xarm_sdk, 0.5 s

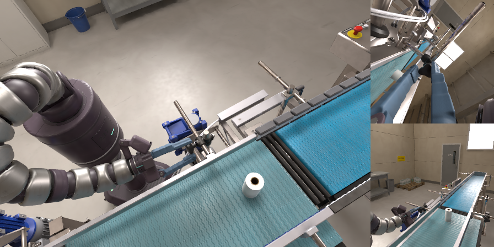R 548 -7 104, 75 66 -5, -48 59 65, 40. Camera 714 -309 774, -26 48 -84, 95 31 -12
arm.set_servo_cartesian([547.6, -6.5, 104.1, 94.3, 49.5, 134.6])
arm.set_gripper_position(292)

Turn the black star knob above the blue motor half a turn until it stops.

arm.set_servo_cartesian([552.3, -12.0, 109.4, 93.0, 14.8, 132.2])
arm.set_gripper_position(221)
